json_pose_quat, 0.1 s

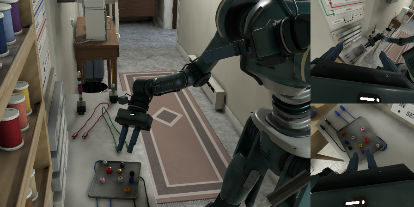R 468 -138 63, 44 51 -74, 75 -66 -1, 25. L 338 227 486, 46 -77 -43, -88 -48 -9, 110. Base. Camera 701 879 719, -28 -86 -43, -95 30 2
{"right": {"position": [0.468, -0.138, 0.063], "rotation": [0.152, -0.850, -0.381, -0.330], "gripper": 0.025}, "left": {"position": [0.338, 0.227, 0.486], "rotation": [0.241, 0.715, -0.452, 0.476], "gripper": 0.110}, "base": [0.000, 0.000, 0.000]}

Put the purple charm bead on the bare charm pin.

{"right": {"position": [0.480, -0.125, 0.048]}, "left": {"position": [0.338, 0.227, 0.485]}}
